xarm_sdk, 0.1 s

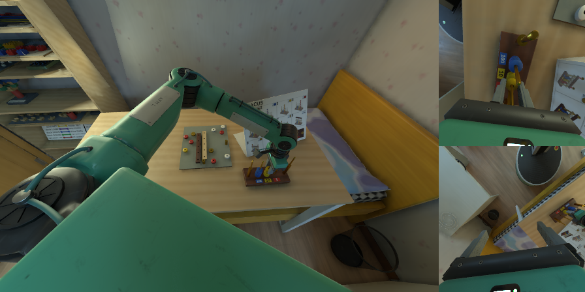R 375 -419 463, 0 0 -100, 0 100 0, 110. L 523 -15 82, 0 0 -100, 85 53 0, 26. Base. Head 27 51. Camera 123 32 658, 56 29 -78, 45 -89 0
right.set_servo_cartesian([375.2, -418.7, 463.0, 179.9, -0.1, -180.0])
right.set_gripper_position(850)
left.set_servo_cartesian([522.9, -14.9, 82.1, 180.0, -0.3, 122.0])
left.set_gripper_position(202)
base.move(0.0, 0.0, 0.0)
head.move(26.9, 50.9)

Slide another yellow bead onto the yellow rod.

right.set_servo_cartesian([375.1, -418.5, 463.1, 179.9, -0.1, -180.0])
left.set_servo_cartesian([522.1, -14.3, 77.5, 179.9, -0.2, 122.0])
left.set_gripper_position(0)
base.move(-0.1, 0.1, 0.0)
head.move(26.7, 50.9)
